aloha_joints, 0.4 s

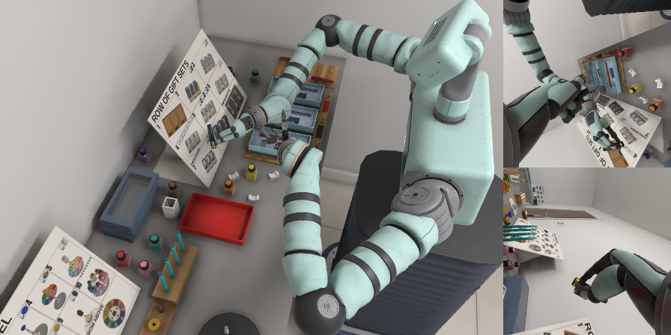R joints 85 45 -89 101 -40 -39 110, 579 55 223, 79 43 -43, -2 72 69, 4, tips 13 27 104, 13 49 106, 6 38 53. L joints 69 77 -40 138 102 -57 -36, 418 105 292, 76 -19 -63, 37 92 16, 0, tips 45 -84 65, 19 -39 47, 4 -38 45. Torso joints 238. Base. Camera 273 789 1142, 16 -59 -79, -96 -27 0
[1.199, 1.352, -0.700, 2.406, 1.774, -0.997, -0.631, 0.00, 0.045, -0.084, 0.065, 0.019, -0.039, 0.047, 0.004, -0.038, 0.045, 1.487, 0.782, -1.557, 1.765, -0.700, -0.673, 1.927, 0.04, 0.013, 0.027, 0.104, 0.013, 0.049, 0.106, 0.006, 0.038, 0.053, 0.238, 0.000, 0.000, 0.000]

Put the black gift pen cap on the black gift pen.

[1.077, 1.352, -0.676, 2.392, 1.532, -0.923, -0.811, 0.00, 0.045, -0.084, 0.065, 0.019, -0.041, 0.047, 0.004, -0.040, 0.044, 1.439, 0.751, -1.520, 1.707, -1.324, -0.786, 2.170, 0.00, 0.014, 0.038, 0.101, 0.015, 0.039, 0.102, 0.006, 0.037, 0.053, 0.238, 0.000, 0.000, 0.000]
